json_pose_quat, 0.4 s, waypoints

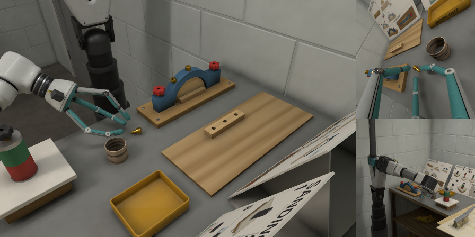R 463 -96 39, 47 69 -55, -22 -51 -83, 32, tips 0 -22 199, 20 11 199, -19 11 200. Camera 1062 -261 517, -69 39 -62, 52 85 -4
{"arm": {"position": [0.463, -0.096, 0.039], "rotation": [0.445, -0.853, 0.215, -0.165], "gripper": 0.032, "thumb": [0.000, -0.022, 0.199], "index": [0.020, 0.011, 0.199], "middle": [-0.019, 0.011, 0.200]}}

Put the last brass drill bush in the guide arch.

{"arm": {"position": [0.473, -0.082, 0.053], "rotation": [0.232, -0.916, 0.266, -0.190], "gripper": 0.031, "index": [0.019, 0.012, 0.199]}}
